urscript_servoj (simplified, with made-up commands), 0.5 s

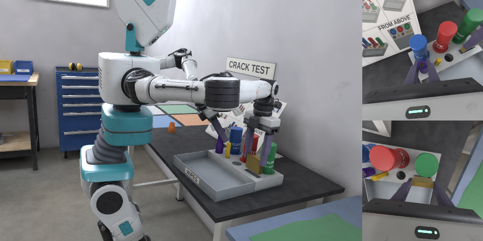R joints 107 65 -107 101 -84 88 27, 451 -360 102, 0 -1 -100, 15 -99 1, 70. L joints 106 -13 -104 95 -111 77 104, 433 -156 108, 56 -10 -82, -18 -98 0, 25. Torso joints 360. Base. Camera -148 -1114 489, 35 89 -28, 94 -35 8
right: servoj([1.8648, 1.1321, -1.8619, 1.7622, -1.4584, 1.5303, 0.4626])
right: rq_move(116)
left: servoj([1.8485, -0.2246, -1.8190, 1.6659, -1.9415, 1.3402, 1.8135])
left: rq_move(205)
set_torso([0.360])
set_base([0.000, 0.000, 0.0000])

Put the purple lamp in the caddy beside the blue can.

right: servoj([1.8681, 1.1329, -1.8599, 1.7643, -1.4571, 1.5345, 0.4642])
right: rq_move(128)
left: servoj([1.8276, -0.2329, -1.8429, 1.6660, -1.9662, 1.3286, 1.8339])
left: rq_move(216)
